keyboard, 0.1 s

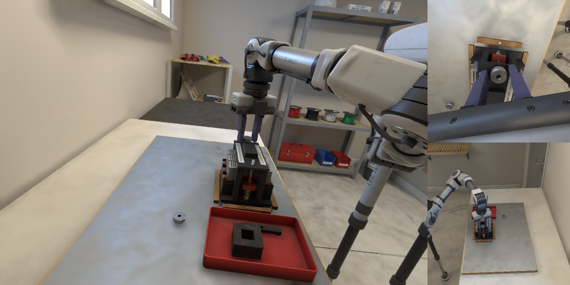R 118 212 582, 0 100 0, 95 0 32, 34. Base. Camera 364, 4 38 93, 99 -10 0

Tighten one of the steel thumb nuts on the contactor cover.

> q13
